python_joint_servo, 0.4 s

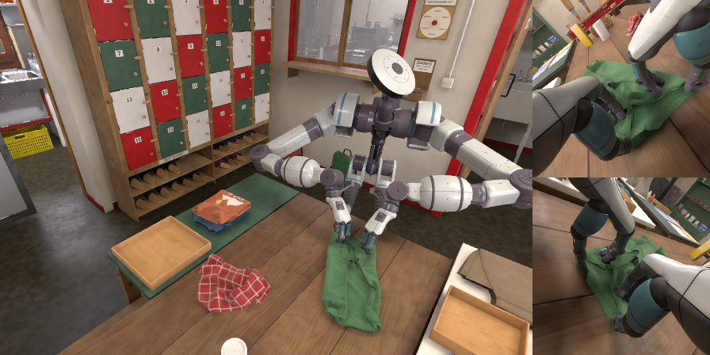R joints 80 51 -63 131 39 -71 43, 605 -79 25, 2 1 -100, 87 50 3, 37, tips 21 29 153, 30 87 155, 6 87 155. L joints 112 47 -99 129 36 -68 75, 624 52 25, 2 0 -100, -95 31 -2, 37, tips 21 -30 153, 30 -87 155, 6 -87 154. Torso joints 344. Base. Camera 1667 -10 902, -80 -32 -51, -38 93 2
right.servo_j([1.397, 0.883, -1.098, 2.278, 0.682, -1.245, 0.754])
right.gripper.move(0.037)
right.move_thumb(0.021, 0.029, 0.153)
right.move_index(0.030, 0.087, 0.155)
right.move_middle(0.006, 0.087, 0.155)
left.servo_j([1.952, 0.822, -1.726, 2.246, 0.624, -1.193, 1.310])
left.gripper.move(0.037)
left.move_thumb(0.021, -0.030, 0.153)
left.move_index(0.030, -0.087, 0.155)
left.move_middle(0.006, -0.087, 0.154)
torso.move(0.344)
base.move(0.000, 0.000, 0.000)

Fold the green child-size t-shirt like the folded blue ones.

right.servo_j([1.391, 0.882, -1.101, 2.273, 0.675, -1.239, 0.753])
left.servo_j([1.943, 0.821, -1.727, 2.241, 0.614, -1.188, 1.311])
left.gripper.move(0.038)
left.move_thumb(0.021, -0.029, 0.154)
